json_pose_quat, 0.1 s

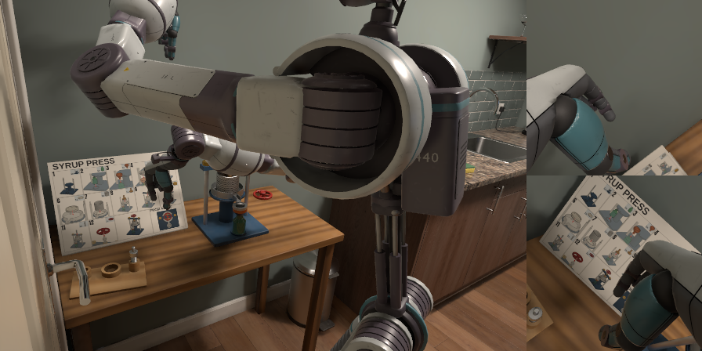R 621 56 208, 0 -1 -100, 99 -12 0, 31, tips 21 23 153, 22 93 154, 9 55 93. L 780 -121 625, 0 -1 -100, -86 51 0, 31, tips 22 -22 153, 22 -94 155, 8 -54 93. Base. Camera -184 685 705, 52 -77 -37, -80 -59 8
{"right": {"position": [0.621, 0.056, 0.208], "rotation": [0.004, 0.749, 0.663, -0.003], "gripper": 0.031, "thumb": [0.021, 0.023, 0.153], "index": [0.022, 0.093, 0.154], "middle": [0.009, 0.055, 0.093]}, "left": {"position": [0.780, -0.121, 0.625], "rotation": [0.001, 0.496, -0.868, 0.003], "gripper": 0.031, "thumb": [0.022, -0.022, 0.153], "index": [0.022, -0.094, 0.155], "middle": [0.008, -0.054, 0.093]}, "base": [0.000, 0.000, 0.000]}

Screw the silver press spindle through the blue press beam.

{"right": {"position": [0.625, 0.098, 0.173], "rotation": [0.004, 0.746, 0.666, 0.003], "index": [0.022, 0.094, 0.154], "middle": [0.009, 0.055, 0.092]}, "left": {"middle": [0.008, -0.054, 0.092]}}
